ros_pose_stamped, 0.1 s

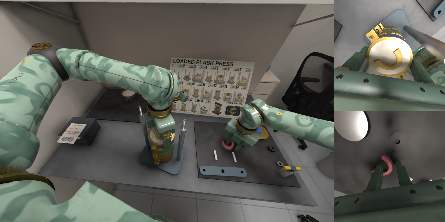R 509 -132 30, 0 -1 -100, -42 -91 1, 30. L 354 145 164, 1 0 -100, -71 -71 -1, 92. Base. Camera 134 32 536, 64 27 -72, 39 -92 0
right_pose: {position: {x: 0.5087, y: -0.1321, z: 0.0296}, orientation: {x: 0.977, y: -0.212, z: 0.000, w: 0.006}}
right_gripper: {position: 0.0304}
left_pose: {position: {x: 0.3542, y: 0.1447, z: 0.1644}, orientation: {x: -0.923, y: 0.384, z: -0.004, w: 0.004}}
left_gripper: {position: 0.0918}
base: {forward: 0.0000, left: 0.0000, turn_left: 0.000}

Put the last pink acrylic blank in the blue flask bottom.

right_pose: {position: {x: 0.5088, y: -0.1321, z: 0.0230}, orientation: {x: 0.977, y: -0.212, z: 0.001, w: 0.006}}
left_pose: {position: {x: 0.3541, y: 0.1446, z: 0.1589}, orientation: {x: -0.923, y: 0.384, z: -0.004, w: 0.003}}
left_gripper: {position: 0.0816}
